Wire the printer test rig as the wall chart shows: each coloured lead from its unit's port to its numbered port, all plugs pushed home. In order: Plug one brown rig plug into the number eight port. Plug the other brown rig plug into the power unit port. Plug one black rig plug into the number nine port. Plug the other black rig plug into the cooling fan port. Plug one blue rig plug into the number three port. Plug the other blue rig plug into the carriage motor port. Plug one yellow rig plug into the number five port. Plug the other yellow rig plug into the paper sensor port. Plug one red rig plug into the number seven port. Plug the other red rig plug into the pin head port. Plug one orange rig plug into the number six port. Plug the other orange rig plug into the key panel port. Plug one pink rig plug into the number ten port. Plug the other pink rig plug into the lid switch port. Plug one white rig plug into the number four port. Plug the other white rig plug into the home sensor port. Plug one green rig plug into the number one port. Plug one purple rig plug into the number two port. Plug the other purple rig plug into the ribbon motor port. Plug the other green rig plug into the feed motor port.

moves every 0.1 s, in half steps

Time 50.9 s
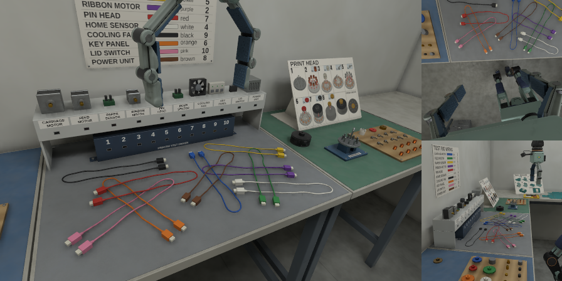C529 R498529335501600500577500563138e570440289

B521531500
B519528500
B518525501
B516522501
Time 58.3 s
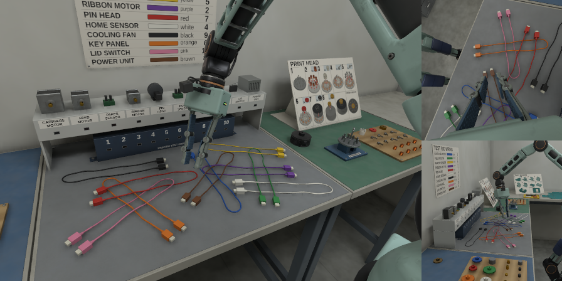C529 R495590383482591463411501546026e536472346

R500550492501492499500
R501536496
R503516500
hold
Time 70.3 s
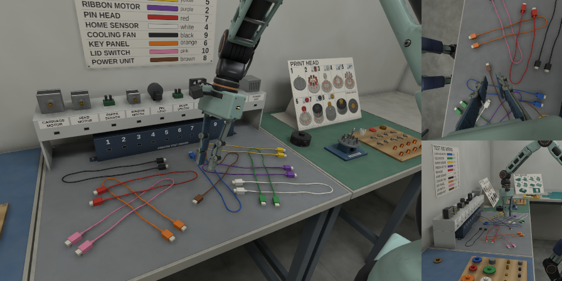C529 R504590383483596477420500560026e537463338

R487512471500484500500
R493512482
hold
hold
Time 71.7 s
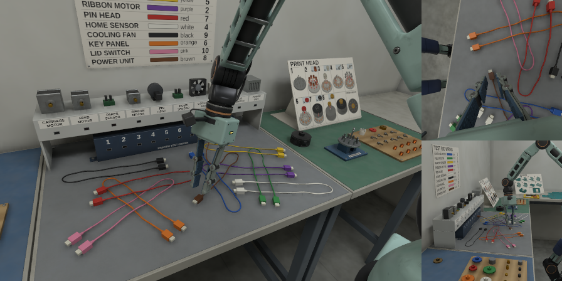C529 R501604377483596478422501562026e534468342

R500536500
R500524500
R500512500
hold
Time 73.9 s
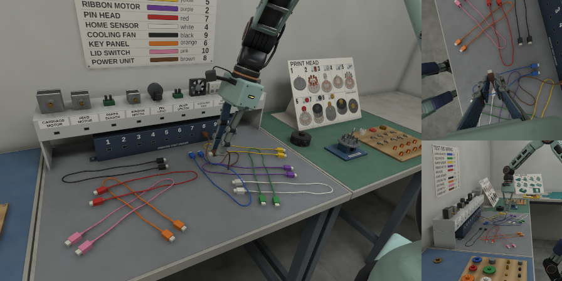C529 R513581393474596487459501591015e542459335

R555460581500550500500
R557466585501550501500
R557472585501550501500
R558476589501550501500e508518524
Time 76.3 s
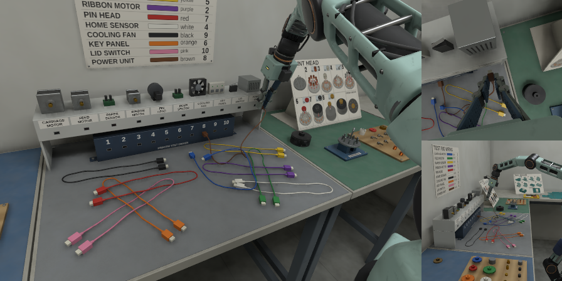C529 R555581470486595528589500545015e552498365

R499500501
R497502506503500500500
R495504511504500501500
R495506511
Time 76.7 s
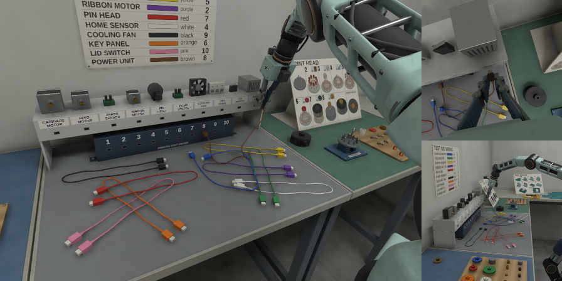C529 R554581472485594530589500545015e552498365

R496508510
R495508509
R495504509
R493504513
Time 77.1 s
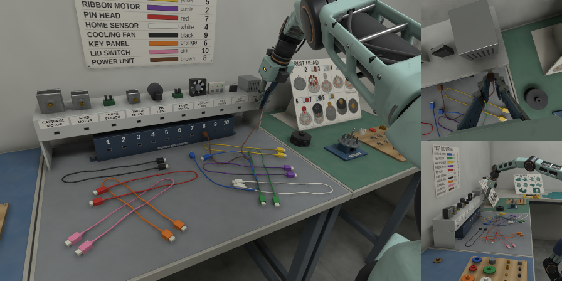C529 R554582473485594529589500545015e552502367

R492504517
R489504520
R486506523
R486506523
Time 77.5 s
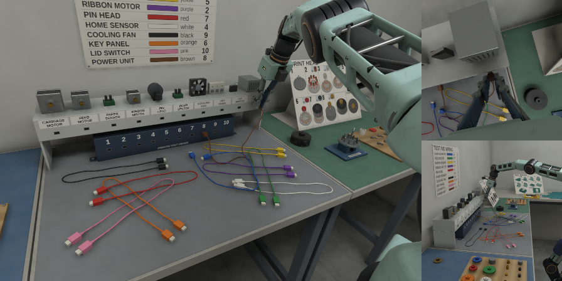C529 R553582475486595528589500545015e554508368

hold
hold
hold
R495504509
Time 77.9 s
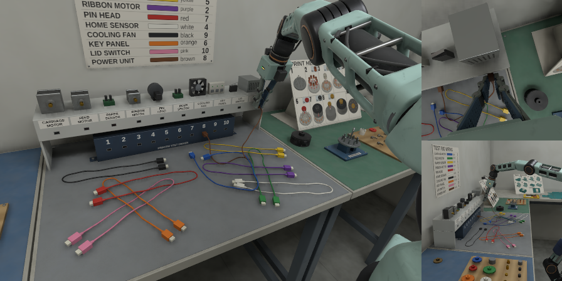C529 R553582475486595528590500544015e554509369

R499504501
R500502497
R501500496
R501500496
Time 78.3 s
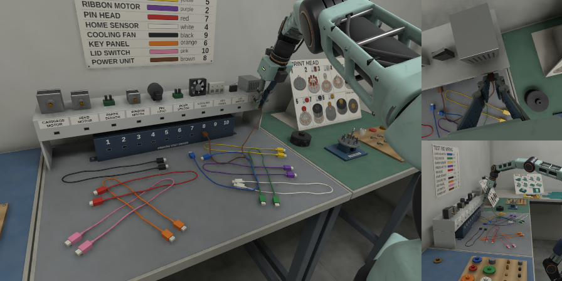C529 R553582475485594530590500545015e553503367

hold
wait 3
R501500496499500501510
hold
R501500496499500499500
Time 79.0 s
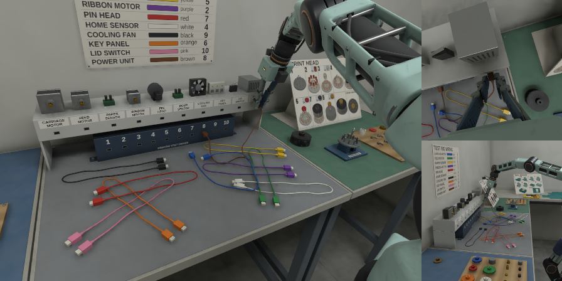C529 R553582474485594530590501544024e553503367

hold
R500490494
R507474484
R505460460496504499500e474440475
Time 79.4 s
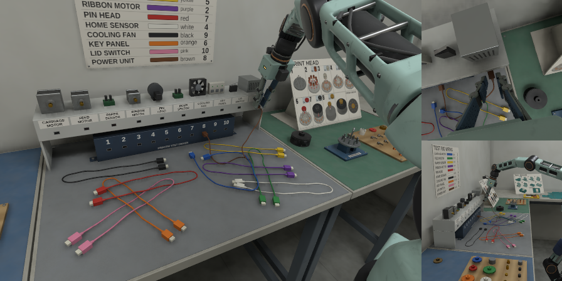C529 R554580473485594530590500544025e552499366

R498456426489510495500e454420459
R485464400484514493500e442410445
R475482385483514492500
R469500379483514492500
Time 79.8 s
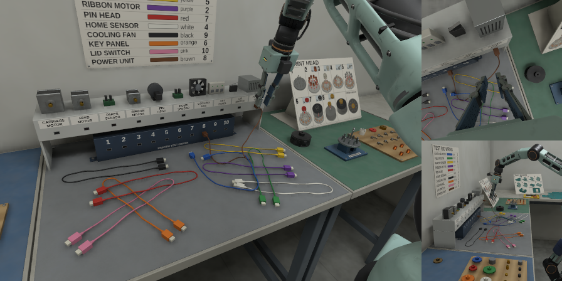C529 R551572453491597522593500536025e540480354

R464514376483512495500
R461524382484510496500
R459536386486510495500
R463546400487508496500
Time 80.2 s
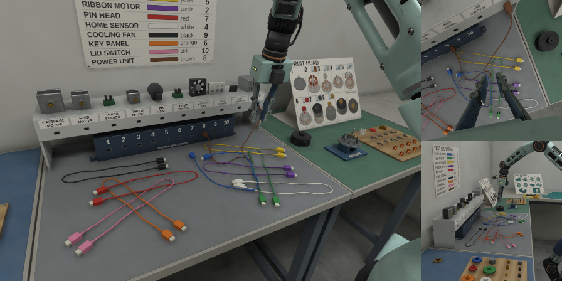C529 R542577427496599513596500529025e531468341

R470552424491506497500
R482548452e474504492
R490542473496500499500e483512503
R496528490e495510509
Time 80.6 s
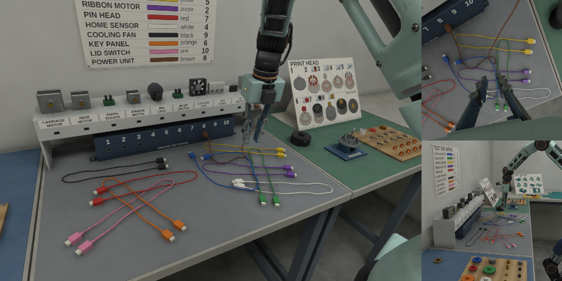C529 R537587415498600509597500526025e526467337

Re497506506
R500502500
hold
hold
hold
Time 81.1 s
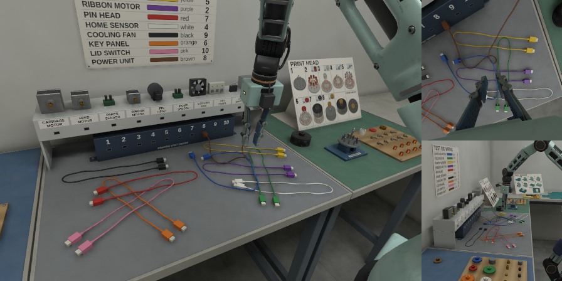C529 R537589415498600508597500526025e525468338

R500500500500500500491
hold
hold
hold
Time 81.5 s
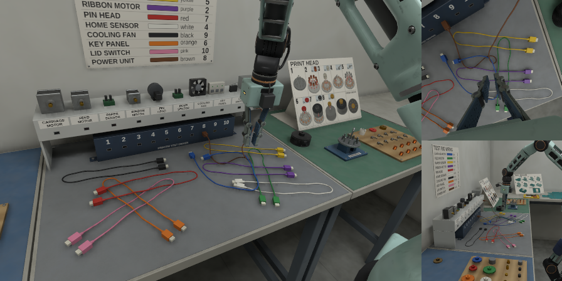C529 R537589415498600508597500526016e525468338

R501508501
R506520503497500500500
R509538505496500499500
R510558507493500499500
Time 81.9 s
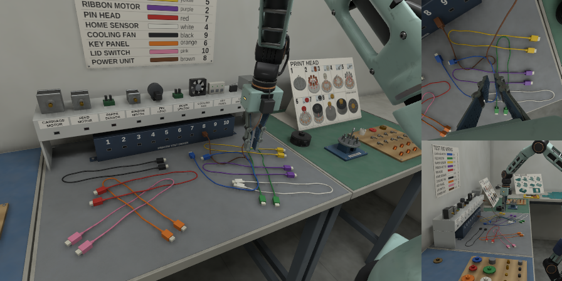C529 R539595415499600506597500526016e525471341

R509564505493500499500
R507560504
R503546500
R503532500
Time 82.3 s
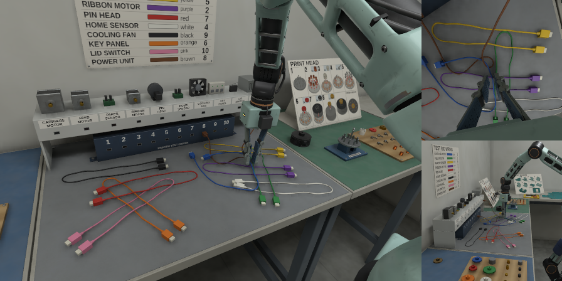C529 R540607416499600503597500526016e526479348

R500518500
hold
R500502500
hold
R500500500
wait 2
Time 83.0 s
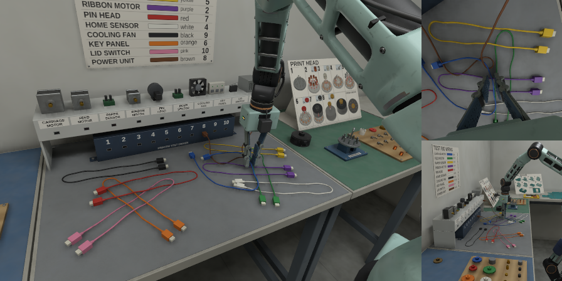C529 R540609416499600503597500526016e526481349

hold
R500500500500500500484
hold
hold
hold
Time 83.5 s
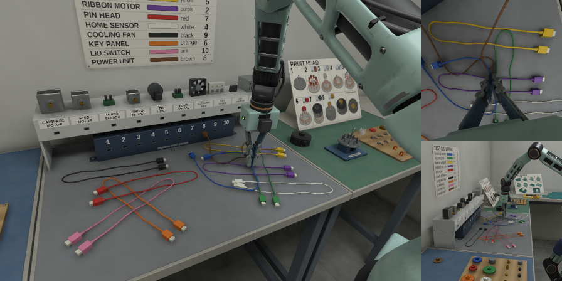C529 R540609416499600503597500526003e526481349

hold
hold
hold
R500496500
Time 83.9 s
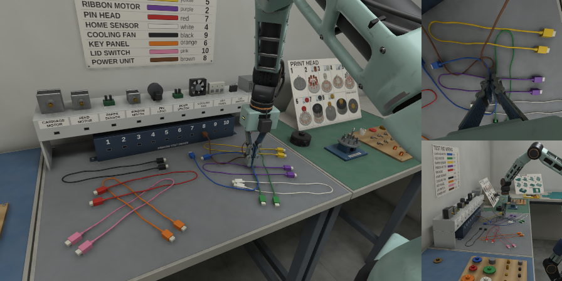C529 R540609416499600503597500526002e526481349

hold
hold
R499500501
hold
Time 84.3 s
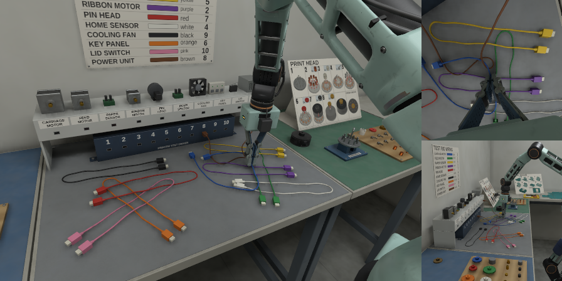C529 R540608416499600504597500526002e526480349

hold
hold
R510486496
R520472491
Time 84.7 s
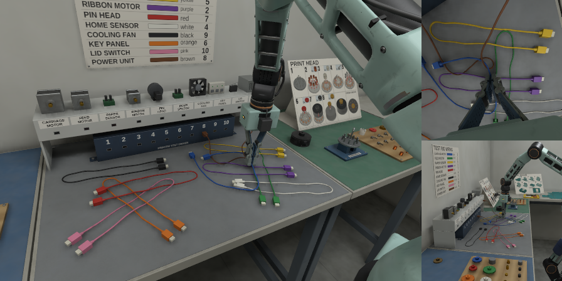C529 R541607416499600503597500526002e526479348

R532466487500496500500
R539470482
R541470481500496500500
R539470477500494500500
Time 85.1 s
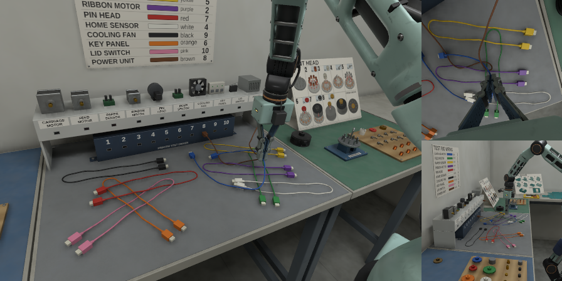C529 R548600412499600504596500529002e531473345

R539470474499494499500e515472481
R538470472499496499500e512474479
R533468468499496499500e515470476
R529466467500496500500e515468473
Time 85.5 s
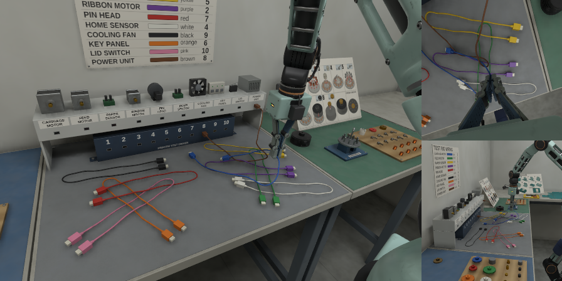C529 R556593406499600504595500533002e534466340

R525464466499496501500
R519464463
R515464462499498499500
R512462462
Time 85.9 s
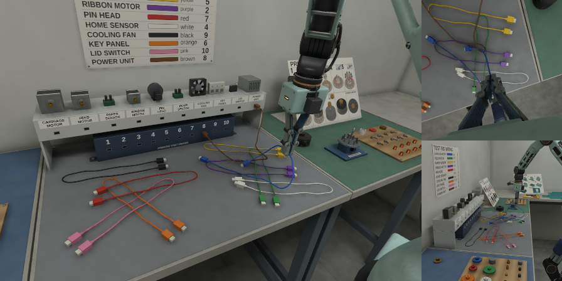C529 R561585398498600504594500535002e538458332

R508462463499498499500
R505462463
R502468469
R499476475
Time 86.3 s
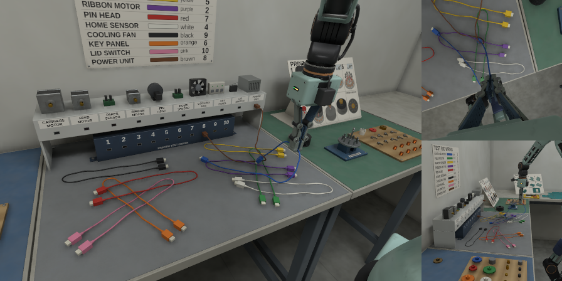C529 R562577390499600504594500535002e540452323

R500486486
hold
hold
hold
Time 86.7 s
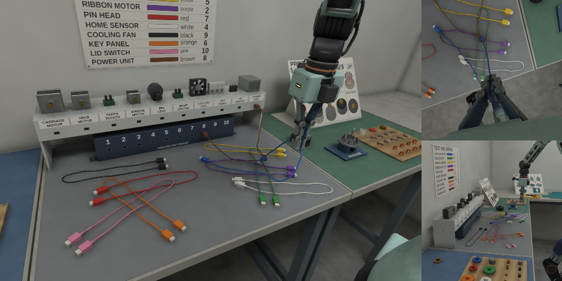C529 R562575388499600503593500535002e540450321

hold
hold
R498488490500502500500
R498474479500504500500
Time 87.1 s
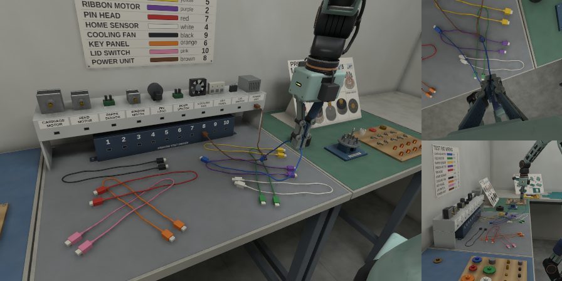C529 R562573387499600503594500535002e540450319

R495468470500504500500
R492470468499506501500
R487470468500508500500
R482472469500508500500
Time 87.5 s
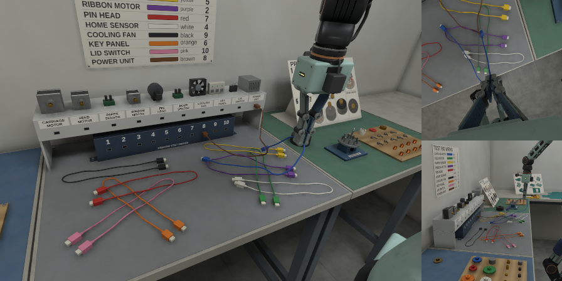C529 R559567380499600504595500530002e544445309

R477474469499508499500
R474478472497508500500
R471478472499510501500
R470480471500510500500
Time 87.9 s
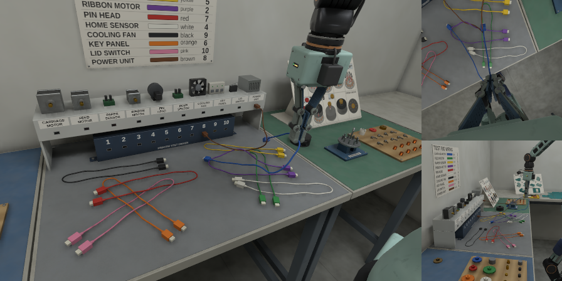C529 R553562374499600504597500523002e548442300

R468482472500508500500
R465484472499510501500
R464484474499510501500
R466486475499510499500
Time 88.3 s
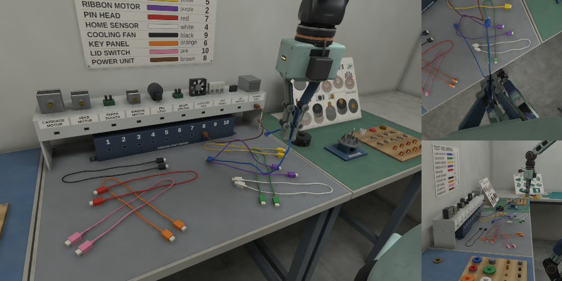C529 R546558368500600504599500516002e553440293

R468488478499508499500
R473492485499506501500
R483496492
hold
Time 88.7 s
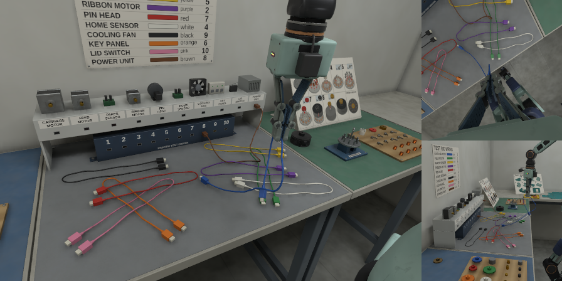C529 R541557365500600503599500512002e556439290

hold
hold
hold
R500500500501502499500
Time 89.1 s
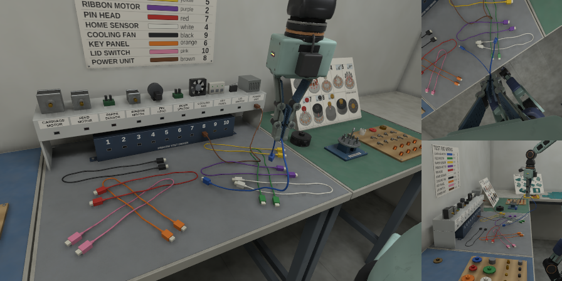C529 R541557365500600503599500512002e556439290

hold
hold
hold
hold
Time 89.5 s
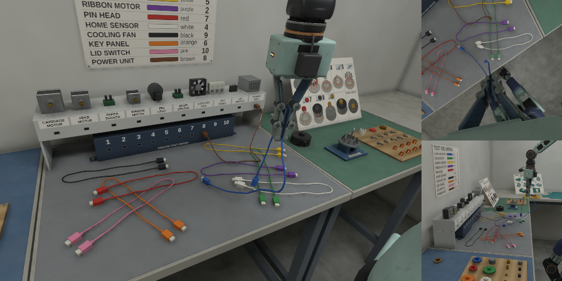C529 R541557365500600504599499511002e556439290

hold
hold
hold
hold
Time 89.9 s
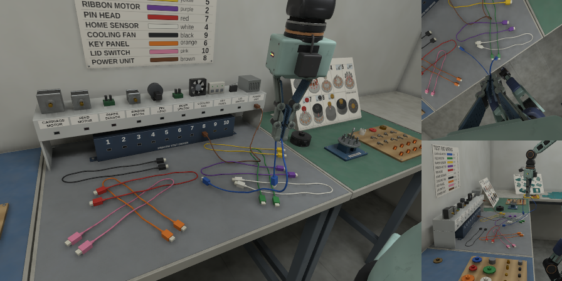C529 R541557365500600504599499511002e556439290

hold
hold
hold
hold
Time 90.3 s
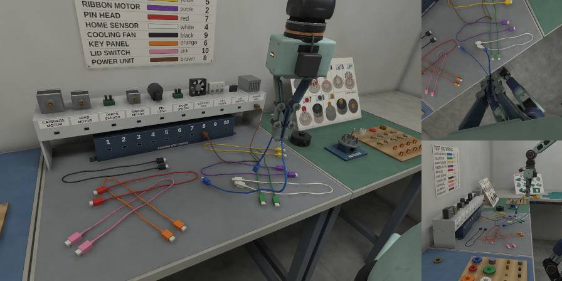C529 R541557365500600504599499511002e556439290

hold
hold
hold
hold
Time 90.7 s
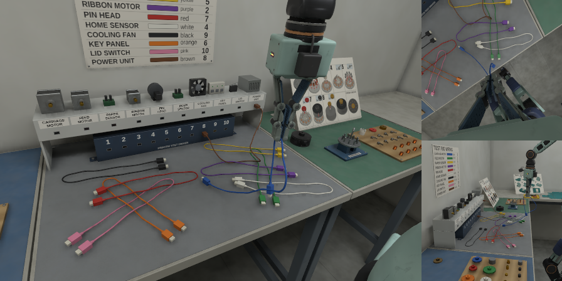C529 R541557365500600504599499511002e556439290

hold
hold
hold
hold
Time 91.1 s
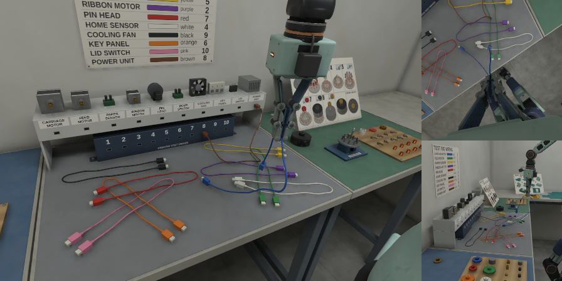C529 R541557365500600504599499511002e556439290

hold
hold
hold
hold
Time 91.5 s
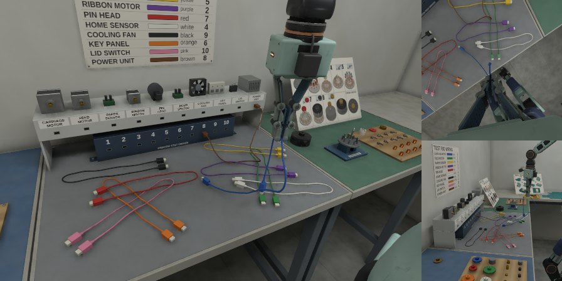C529 R541557365500600504599499511002e556439290

hold
hold
hold
hold
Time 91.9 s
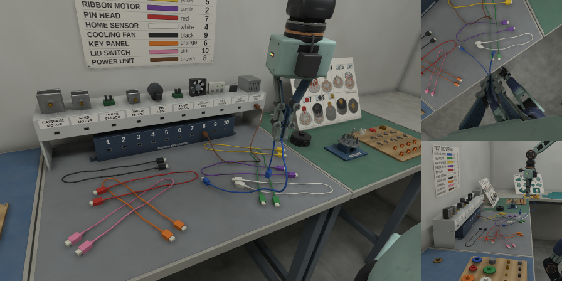C529 R541557365500600504599499511002e556439290

hold
hold
hold
hold
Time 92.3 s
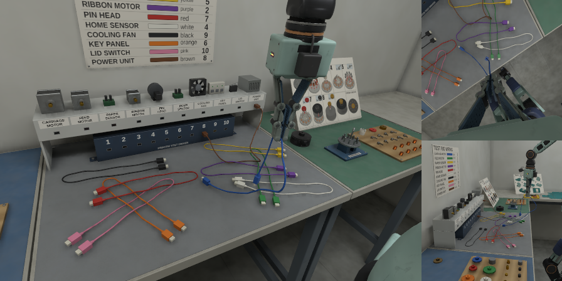C529 R541557365500600504599499511002e556439290

hold
hold
hold
hold
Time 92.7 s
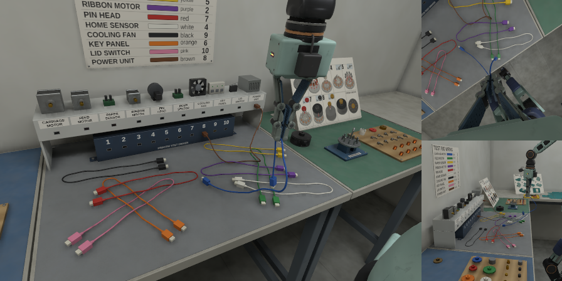C529 R541557365500600504599499511002e556439290

hold
hold
hold
hold
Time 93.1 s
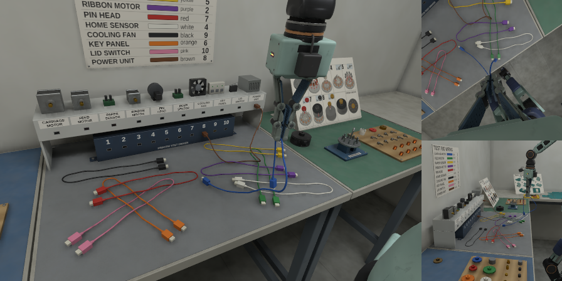C529 R541557365500600504599499511002e556439290

hold
hold
hold
hold
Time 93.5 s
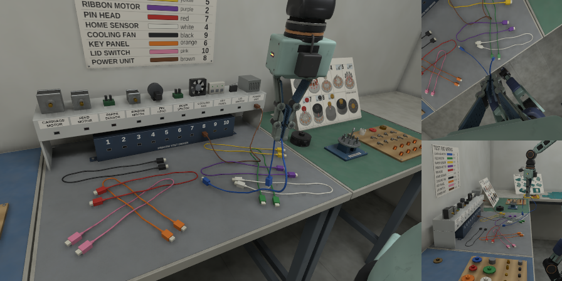C529 R541557365500600504599499511002e556439290

hold
hold
hold
hold
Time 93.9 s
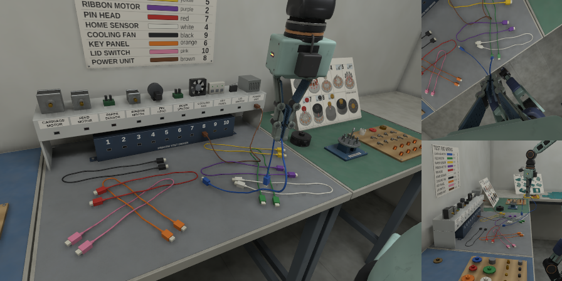C529 R541557365500600504599499511002e556439290

hold
hold
hold
hold
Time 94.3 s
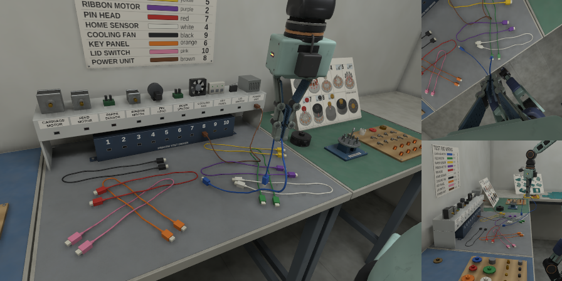C529 R541557365500600504599499511002e556439290

hold
hold
hold
R486500514500496500500
